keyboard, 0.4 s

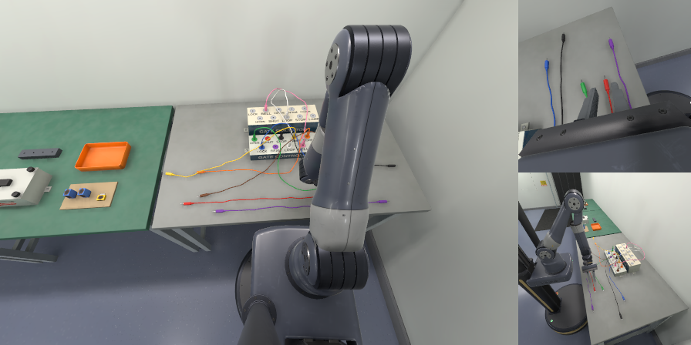R 320 668 314, 73 68 6, 7 0 -100, 26. Base. Camera 740, 0 87 50, 100 0 0

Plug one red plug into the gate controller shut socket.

> d4 f15 s2 l1
